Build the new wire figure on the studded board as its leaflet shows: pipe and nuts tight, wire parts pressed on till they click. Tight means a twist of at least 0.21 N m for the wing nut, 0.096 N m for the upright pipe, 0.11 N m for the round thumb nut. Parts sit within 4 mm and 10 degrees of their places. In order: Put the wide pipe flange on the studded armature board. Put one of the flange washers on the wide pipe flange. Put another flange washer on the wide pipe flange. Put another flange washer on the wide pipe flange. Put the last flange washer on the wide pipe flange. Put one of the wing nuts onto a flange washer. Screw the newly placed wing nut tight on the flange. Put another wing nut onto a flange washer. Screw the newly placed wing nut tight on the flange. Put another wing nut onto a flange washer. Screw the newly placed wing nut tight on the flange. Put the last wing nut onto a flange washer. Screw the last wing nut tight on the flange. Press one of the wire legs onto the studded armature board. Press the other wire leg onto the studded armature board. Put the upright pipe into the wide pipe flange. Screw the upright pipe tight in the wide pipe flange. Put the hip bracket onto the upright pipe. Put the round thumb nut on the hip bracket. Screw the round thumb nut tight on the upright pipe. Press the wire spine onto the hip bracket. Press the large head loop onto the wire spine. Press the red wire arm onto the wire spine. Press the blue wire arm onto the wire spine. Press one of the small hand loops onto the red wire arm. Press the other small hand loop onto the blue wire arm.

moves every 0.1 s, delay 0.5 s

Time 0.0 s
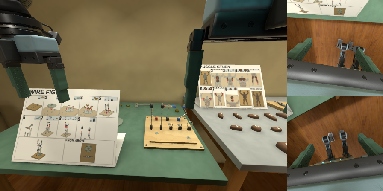C520 R530519284500600500597500476110e589501251 L439526313500600501597500476110e387491260 E513520

hold
R500498500 L500498500
R500493499e499493498 L500492499e501492497
R500486498e499485496 L500486499e501483495
R500480498501500500500e499480495 L500480498501500500500e501478495
R500477499e497479496 L500477499e502477496
R499474500e495478496 L500474500e504476496
R500477501e496478496 L500477500e503477497
R500480500e498479496 L500480500e502478497
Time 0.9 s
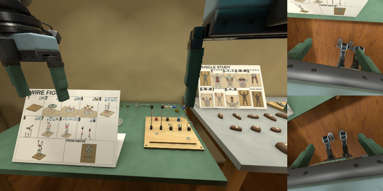C520 R530519284500600500597500476110e589502251 L439525313500600501597500476110e387492260 E513520

R500481500e498480496 L500481501e502479498
R500481501e498480496 L500481500e502480498
R500480501e498480497 L500481500e502480498
R500480500e498480497 L500480500e502480498
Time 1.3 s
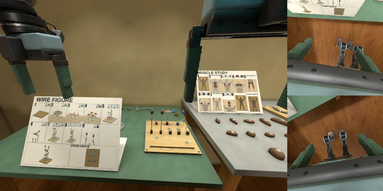C520 R531518287500600501597500476110e589502253 L440524316500600502597500476110e389492261 E513520

R500481500e498480497 L500480500e502480498
R500481500e498480497 L500480501e502480499
R500480500e498480497 L500481501e502480499
R500480501e498480497 L500481501e502480499
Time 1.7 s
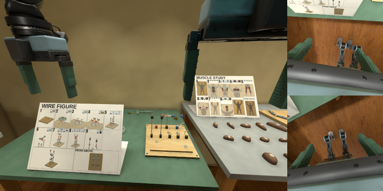C520 R532519290500600501597500476110e588503254 L441525319500600502597500476110e391492263 E513520

R500480501e497480497 L500480500e502480499
R500483501e499481497 L500482500e501481499
R500488501e501483498 L500488501e500483500
R501494501499500500500e501491499 L500495502499500500500e500490501
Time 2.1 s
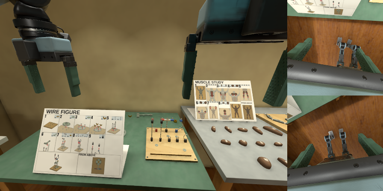C520 R532519292500600501597500476110e588503255 L441525322500600502597500476110e392492265 E513520

R501499501 Le500498502
hold
hold
L500499499
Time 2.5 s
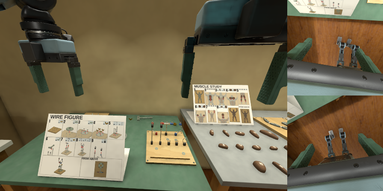C520 R533520295500600501597500476110e588503256 L442526324500600502597500476110e394492266 E513520

hold
R501501500
R506506501
R516515502498500500500e515507497
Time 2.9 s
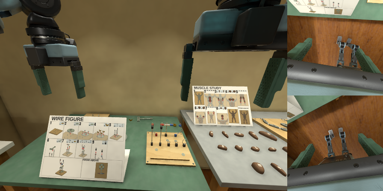C520 R533521296500600500597500476110e588503256 L442528325500600501597500476110e394492267 E513520

R526525502497501500500e524512495
R533534501496501501500e531517493
R538541498494500501500e536521490
R540547493492500501500e537523487
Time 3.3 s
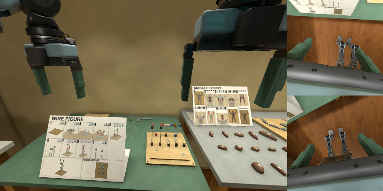C520 R534522296500600500597500476110e588503256 L442528325500600501597500476110e394492267 E513520

R539551487491500502500e537526484
R535550482491499502500e534526483
R529545480492499502500e529523482
R522537481493500503500e523519483
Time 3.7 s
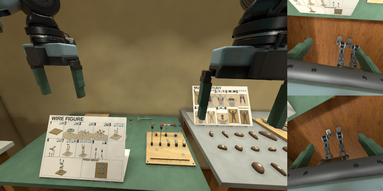C520 R546534296499600495597499475110e598508254 L442528325500600501597500476110e394492267 E513520

R515527484494500502500e516515488
R508515490497500501500e509509493
R503506496e504503496
R501501499
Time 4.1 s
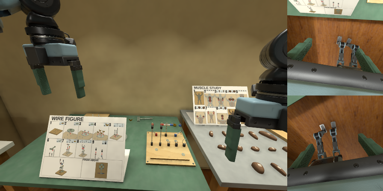C520 R562557289497598482597499476110e614520247 L442528325500600501597500476110e394492267 E513520

hold
hold
hold
L499499500
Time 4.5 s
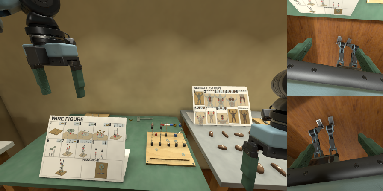C520 R567567283494597475597500476110e622526242 L442528325500600501597500476110e394492267 E513520

L496499499501499500500
L493498498501497500500
L490497497501496499500
L487497496501496499500
L484497496501495499500e490500488
L482497495501494499500e489500486
L480497493502494498500e486503485
